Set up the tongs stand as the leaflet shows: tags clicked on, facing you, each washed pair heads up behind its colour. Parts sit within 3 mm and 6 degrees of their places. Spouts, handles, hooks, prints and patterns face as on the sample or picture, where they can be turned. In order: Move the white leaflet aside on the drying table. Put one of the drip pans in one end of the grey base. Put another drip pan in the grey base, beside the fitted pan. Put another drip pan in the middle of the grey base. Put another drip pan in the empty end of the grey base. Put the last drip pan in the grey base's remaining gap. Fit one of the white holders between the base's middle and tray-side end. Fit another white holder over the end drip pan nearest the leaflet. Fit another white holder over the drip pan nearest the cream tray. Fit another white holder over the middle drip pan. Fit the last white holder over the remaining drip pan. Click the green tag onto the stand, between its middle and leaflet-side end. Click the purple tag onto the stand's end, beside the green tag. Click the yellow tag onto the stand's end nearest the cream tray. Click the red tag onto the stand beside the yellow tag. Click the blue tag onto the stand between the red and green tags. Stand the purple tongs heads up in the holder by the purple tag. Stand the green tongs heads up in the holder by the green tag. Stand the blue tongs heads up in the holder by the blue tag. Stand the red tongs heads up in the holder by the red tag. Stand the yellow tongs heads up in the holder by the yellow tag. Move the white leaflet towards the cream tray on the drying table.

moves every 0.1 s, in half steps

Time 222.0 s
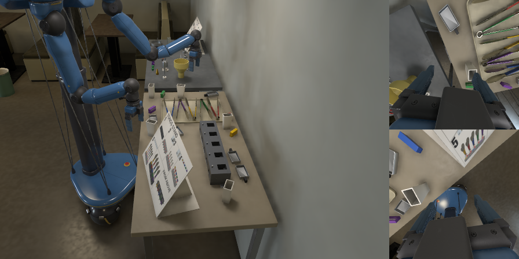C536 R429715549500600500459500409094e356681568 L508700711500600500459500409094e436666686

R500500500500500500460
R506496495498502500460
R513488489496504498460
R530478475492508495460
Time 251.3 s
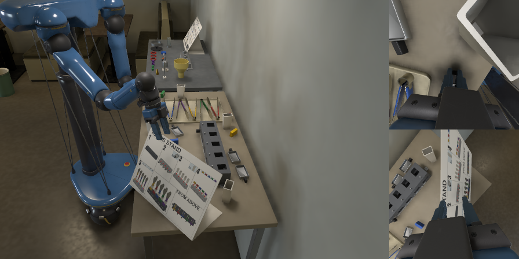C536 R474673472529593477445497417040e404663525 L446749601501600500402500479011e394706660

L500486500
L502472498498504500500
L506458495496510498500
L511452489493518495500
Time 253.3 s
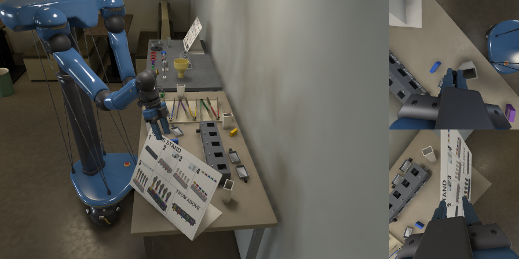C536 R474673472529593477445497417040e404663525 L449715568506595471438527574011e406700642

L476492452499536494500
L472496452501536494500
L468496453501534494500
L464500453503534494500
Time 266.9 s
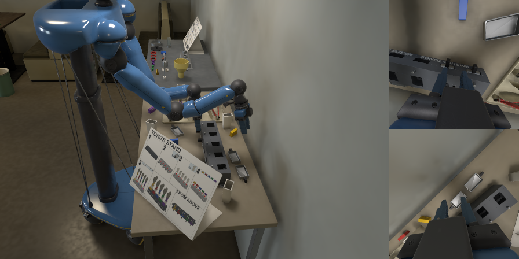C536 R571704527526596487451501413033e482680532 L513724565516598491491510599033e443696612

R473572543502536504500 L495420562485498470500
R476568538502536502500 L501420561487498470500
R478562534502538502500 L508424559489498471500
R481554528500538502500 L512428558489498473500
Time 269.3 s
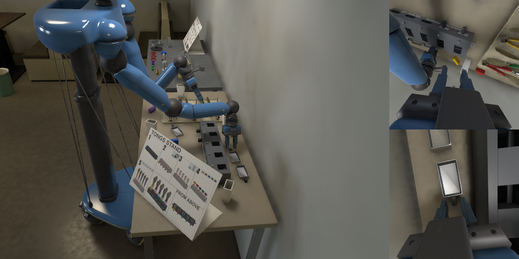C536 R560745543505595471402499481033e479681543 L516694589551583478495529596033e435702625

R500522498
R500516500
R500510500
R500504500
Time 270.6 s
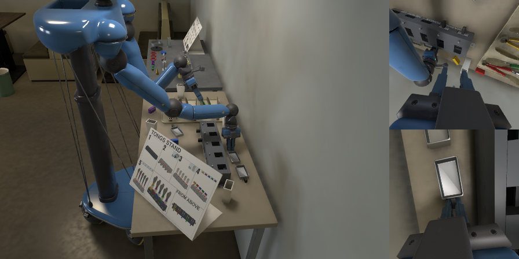C536 R560749543506596471402500481012e479681543 L516694589551583478495529596033e435702625

R500498500
R500490500
R500476500
R498456502500494500500
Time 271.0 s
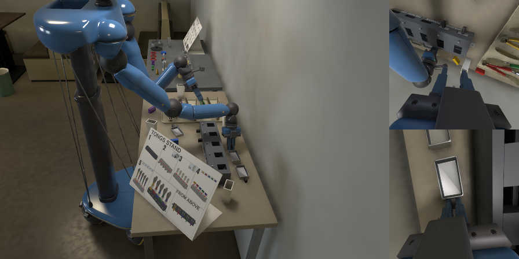C536 R560746543506596472402500481011e479682543 L516694589551583478495529596033e435702625

R493440505500486498500
R485436506500476496500
R477438508501470494500
R471444507501466494500
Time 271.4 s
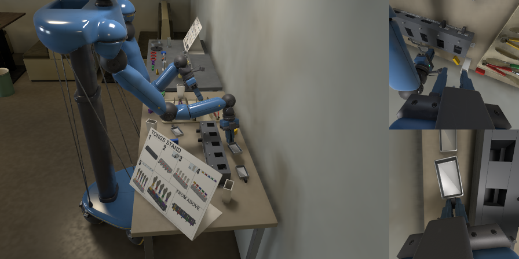C536 R557733544513596474406504465011e472688542 L516694589551583477495529596033e435702625

R463450504499464494500
R456456501497466494500
R450460499497466494500
R440462496497464494500
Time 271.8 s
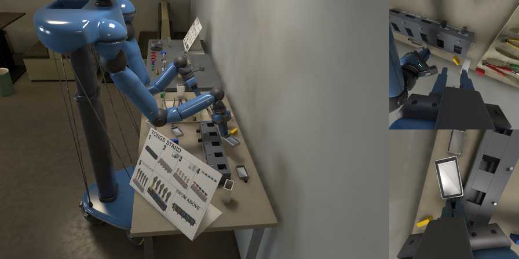C536 R547723545525594478420508441011e460696540 L516694589551583477495529596033e435702625

R432464493497466494500
R423470488496466496500
R415476485496464500500
R410482480496466500500
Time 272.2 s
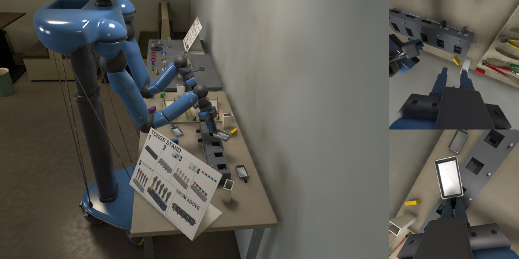C536 R530716542534593484439508421011e444703536 L516694589551583477495529596033e435702625

R404490476496466502500
R402502473493466505500
R404512474495466508500
R412522474497466510500
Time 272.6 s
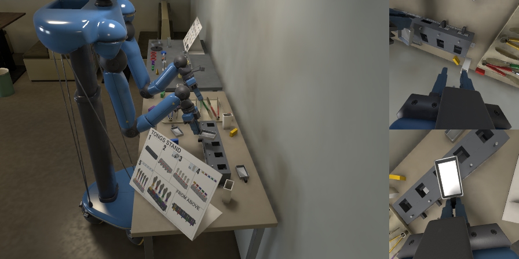C536 R509716537535593490463504407011e424707530 L516694589551583477495529596033e435702625

R424530476497468514500
R438538479497468514500 L500500502
R452544483498468514500
R465548486500468516500
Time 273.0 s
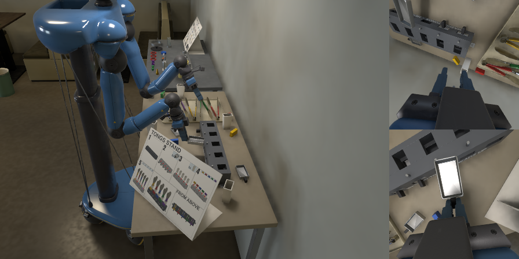C536 R495724532527596497487500401011e409706529 L516694589551583478495529596033e435702625

R475552489500468516500
R489550495501470512500
R500544498501474510500
R510536499499480508500
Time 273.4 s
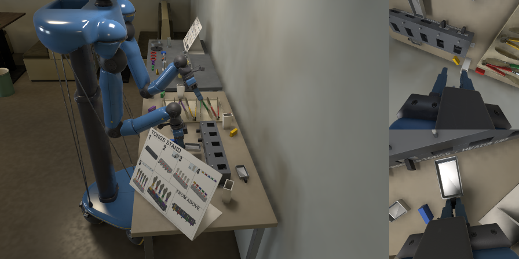C536 R491735530516599502510501401011e407706529 L516694589551583478495529596033e435702625

R516526502499486506500
R516514504500492502500
R512504501
hold
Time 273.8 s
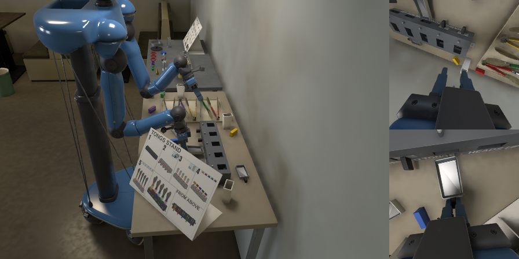C536 R495739531513599503517501402011e411707529 L516694589551583478495529596033e435702625

hold
hold
R504498502
R508496503500500502500
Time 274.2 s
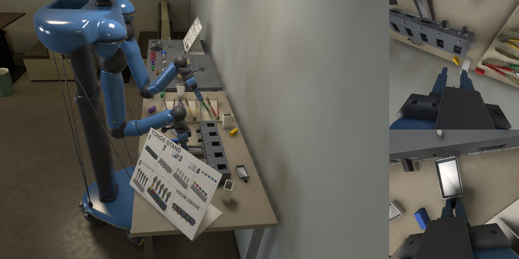C536 R495739531513599503517501401011e411707529 L516694589551583478495529596033e435702625

R510496501
R508498499
R506496497
R507492495
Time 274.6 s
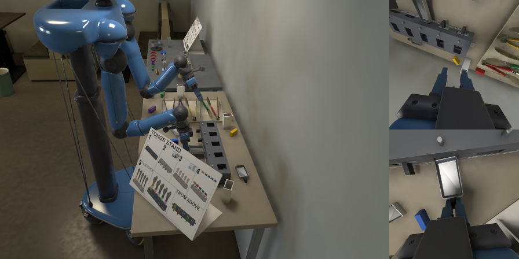C536 R497738531513599503517501401011e414707529 L516694589551583478495529596033e435702625

R506496499500502496500
R506502505501504494500
R505504507501506490500
R505506509501508490500
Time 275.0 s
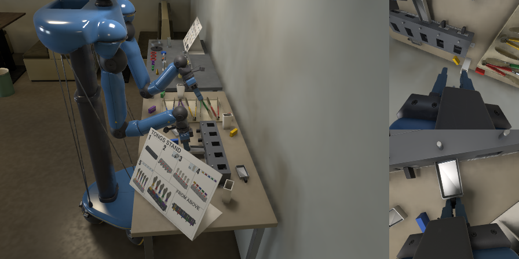C536 R499739531517598503513501401011e413707529 L516694589551583478495529596033e435702625

hold
R502500502
hold
R500498500
R500498500500500498500
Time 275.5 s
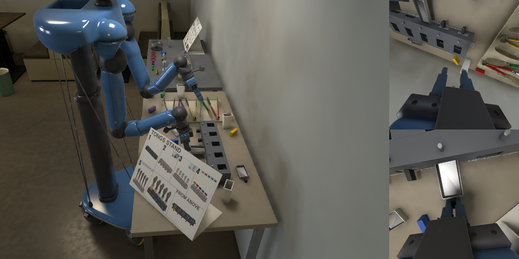C536 R499740532518598503512500401011e412707529 L516694589551583478495529596033e435702625

R504502502501502494500
R509506507501504490500
R515508506501504490500
R524506505501502492500
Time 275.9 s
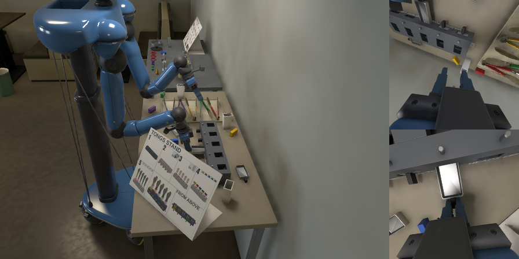C536 R501741533524597503510500400011e410706529 L516694589551583478495529596033e435702625

R536506504501500492500
R544504505501500492500
R548504505501500494500
R550502505500500496500
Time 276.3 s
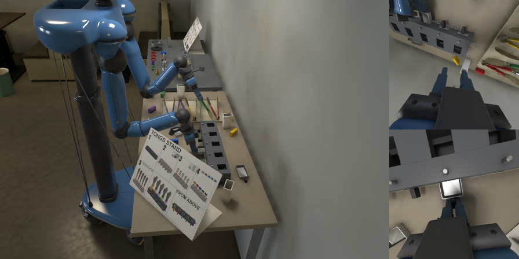C536 R510742534528596503510500400011e416707529 L516694589551583478495529596033e435702625

R544500505
R534498504500500498500
R522498502
R514498502
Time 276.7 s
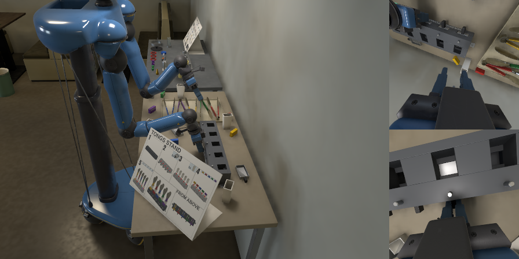C536 R518743535529596503510500400011e423707529 L516694589551583478495529596033e435702625

R506498501
hold
hold
hold
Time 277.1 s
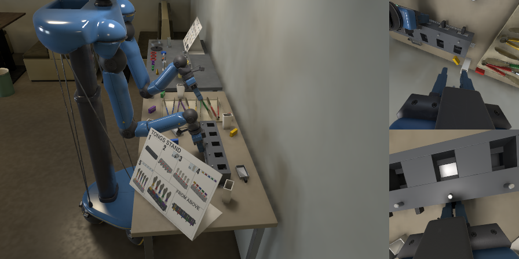C536 R518743535529596503510500400011e424706530 L516693589551583478495529596033e435702625

R504500500500500498522
hold
hold
hold
